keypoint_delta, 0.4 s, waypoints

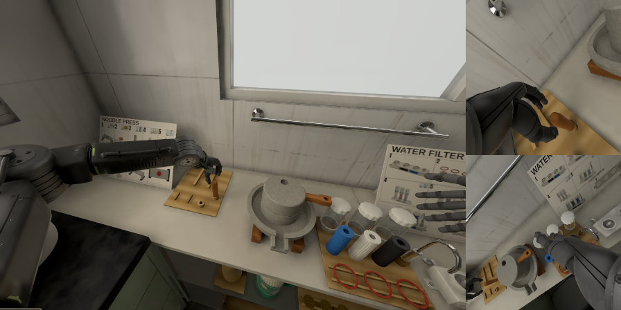R 354 228 192, -84 39 37, 53 75 40, 40, tips 58 73 72, 29 120 81, 5 132 82, -19 124 78, -41 102 71. L -75 417 442, 0 100 1, -46 1 -89, 42, tips 13 -12 104, 20 -66 105, 5 -66 105, -8 -34 55, -18 -33 50. Base. Camera 547, 0 58 82, 100 0 0

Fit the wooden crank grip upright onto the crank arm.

R501500500i500502497m500500500r500500500l500502497 L501515500502499503497500495t500498500i500501500m500501500r500500500l500500499 B500500500
